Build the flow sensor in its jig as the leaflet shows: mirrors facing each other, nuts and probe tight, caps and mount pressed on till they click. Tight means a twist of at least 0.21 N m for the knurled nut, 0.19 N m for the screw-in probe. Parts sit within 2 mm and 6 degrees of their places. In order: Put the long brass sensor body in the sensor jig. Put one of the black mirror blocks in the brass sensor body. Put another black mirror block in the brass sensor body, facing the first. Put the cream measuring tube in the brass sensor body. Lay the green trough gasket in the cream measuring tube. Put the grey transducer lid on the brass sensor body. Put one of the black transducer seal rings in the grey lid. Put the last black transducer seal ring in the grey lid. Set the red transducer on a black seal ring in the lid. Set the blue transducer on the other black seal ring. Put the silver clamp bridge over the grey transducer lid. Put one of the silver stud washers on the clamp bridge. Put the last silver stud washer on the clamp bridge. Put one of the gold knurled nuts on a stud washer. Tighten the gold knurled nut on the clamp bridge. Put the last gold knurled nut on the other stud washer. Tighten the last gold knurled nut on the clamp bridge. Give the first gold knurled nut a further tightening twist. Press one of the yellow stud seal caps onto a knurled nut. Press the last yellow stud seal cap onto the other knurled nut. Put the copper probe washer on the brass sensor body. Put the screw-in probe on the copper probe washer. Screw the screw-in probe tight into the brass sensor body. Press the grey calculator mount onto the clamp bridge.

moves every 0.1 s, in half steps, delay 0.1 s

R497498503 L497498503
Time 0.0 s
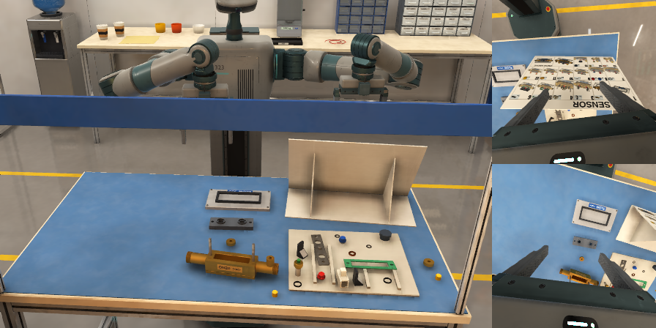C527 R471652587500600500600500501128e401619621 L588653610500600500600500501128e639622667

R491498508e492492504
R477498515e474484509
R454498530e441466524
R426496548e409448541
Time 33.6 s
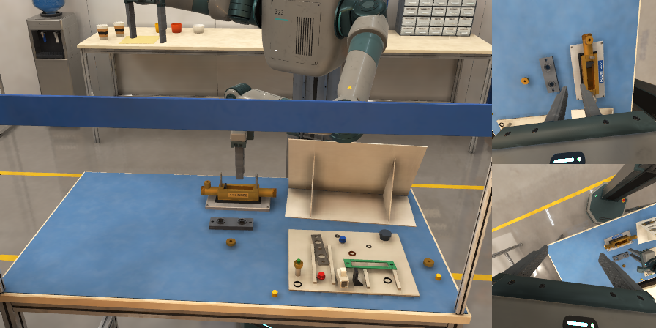C527 R416595677500600500583500444128e400562753 L499689598501600500505500600032e573622557

L593518392
L593518392500496500500
L591518391500496500500
L591518391500496500500
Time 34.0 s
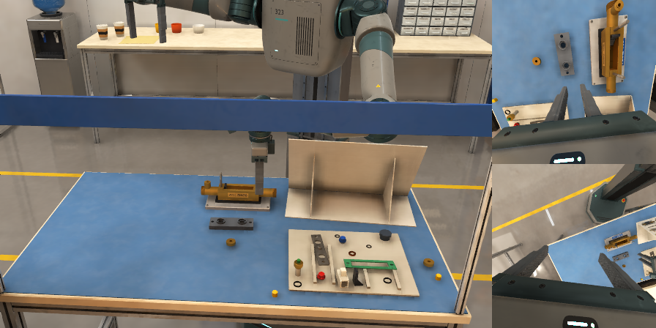C527 R416595677500600500583500444128e400562753 L514693579500600500503500600032e594618551

L591518391500496500500
L593520392
L593520392500496500500
L592518390e588470501
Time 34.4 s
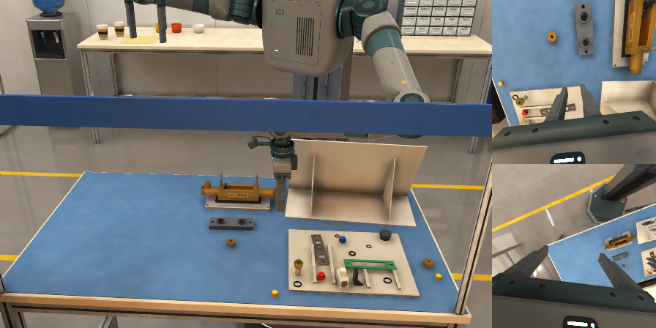C527 R416595677500600500583500444128e401562753 L529696560500600501501499600032e612614550

L592518390497496500500e581470503
L591516391497496500500e574472505
L591518391e567474507
L591518391500496500500
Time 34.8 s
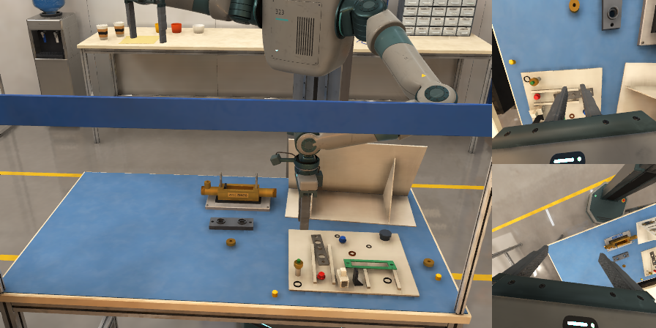C527 R416595677500600500583500444128e401562753 L545700542500600500499500600032e626609551

L591518391500496500500
L590518393
L590518393497496500500
L582516402
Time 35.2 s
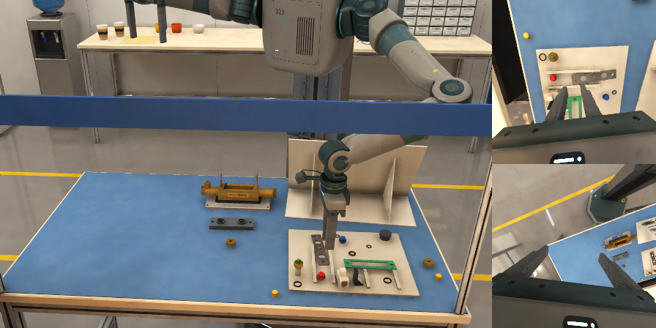C527 R416595677500600500583500444128e401562753 L560703523500600501497499600032e634607553

L573514415
L558510434499498502500
L544506451
L528504469
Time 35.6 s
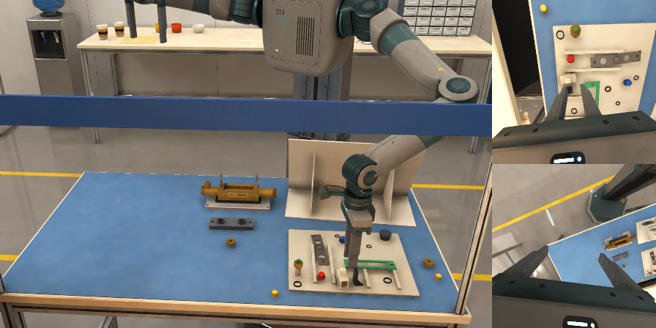C527 R416595677500600500583500444128e401562753 L571705510500600500495500600032e637606553

L515502482498498499500
L508500491
hold
L503498500
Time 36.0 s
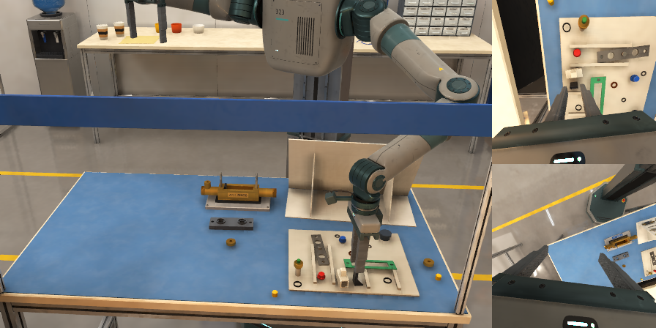C527 R416595677500600500583500444128e400562753 L573706507500600500494500600032e637606553

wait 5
L500498503
hold
L499498502
hold
hold
hold
